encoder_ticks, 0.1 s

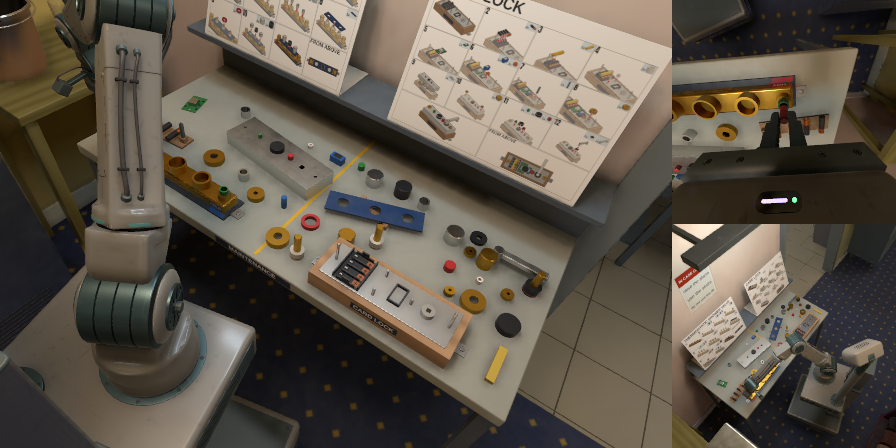R joints -17 34 35 97 -34 54 80, 485 344 97, 16 -4 -99, 23 97 0, 12. Torso joints 487. Base. Camera -171 -319 745, 65 15 -75, 34 -93 11
1853,2438,2444,3151,1659,2663,2961,12,487,0,0,2048

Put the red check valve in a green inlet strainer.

1853,2438,2444,3151,1658,2662,2962,0,487,0,0,2048
